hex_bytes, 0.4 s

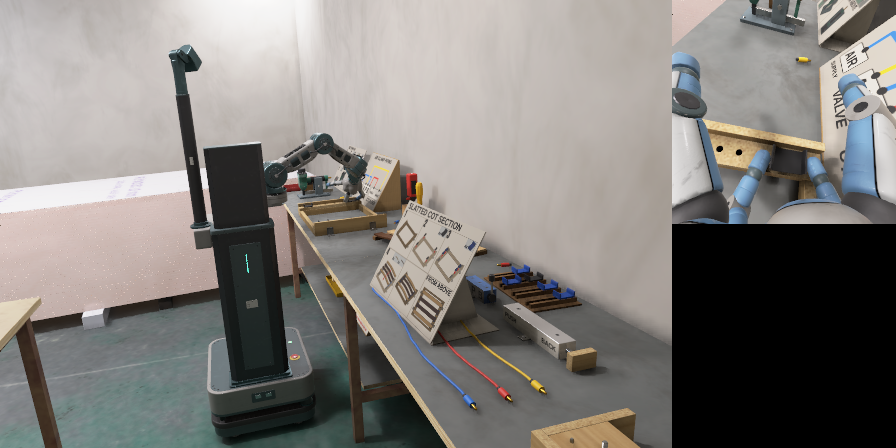R 32 511 2581, -19 60 78, 90 43 -11, 154, tips 0 -119 142, 93 0 158, 0 54 158, -38 0 159. Base. Camera 597, -2 25 97, 100 7 0

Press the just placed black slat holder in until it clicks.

8A47857687F57F98110468008008008008008008008008047D48007E9800800800
